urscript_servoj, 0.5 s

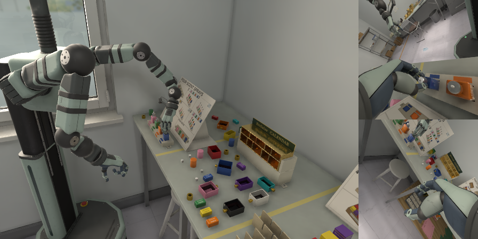R joints 119 10 -30 128 -57 18 -76, 384 -239 100, 0 -1 -100, 74 68 -1, 48, tips 13 9 105, 20 69 105, 6 70 105, -8 33 55. L joints 103 7 -14 70 -59 -32 -77, 502 170 79, -1 -1 -100, 17 99 -1, 11, tips 13 -27 104, 20 -52 105, 5 -51 105, -9 -34 55. Torso joints 812. Base. Camera 710 -904 708, -11 88 -46, 99 14 2
servoj([2.0849, 0.1666, -0.5291, 2.2313, -1.0030, 0.3092, -1.3297]) # right
rq_move(103) # right
set_thumb([0.013, 0.009, 0.105]) # right
set_index([0.020, 0.069, 0.105]) # right
set_middle([0.006, 0.070, 0.105]) # right
set_ring([-0.008, 0.033, 0.055]) # right
servoj([1.8059, 0.1193, -0.2444, 1.2280, -1.0281, -0.5628, -1.3411]) # left
rq_move(219) # left
set_thumb([0.013, -0.027, 0.104]) # left
set_index([0.020, -0.052, 0.105]) # left
set_middle([0.005, -0.051, 0.105]) # left
set_ring([-0.009, -0.034, 0.055]) # left
set_torso([0.812])
set_base([0.000, 0.000, 0.0000])

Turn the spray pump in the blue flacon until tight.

rq_move(102) # right
set_index([0.020, 0.068, 0.105]) # right
set_ring([-0.008, 0.034, 0.055]) # right
servoj([1.6778, 0.1396, -0.1574, 0.9233, -1.1488, -0.8901, -1.4019]) # left
rq_move(255) # left
set_thumb([0.017, -0.064, 0.082]) # left
set_index([0.016, -0.030, 0.094]) # left
set_middle([0.004, -0.033, 0.095]) # left
set_ring([-0.009, -0.034, 0.050]) # left
set_base([0.000, 0.000, 0.0002])
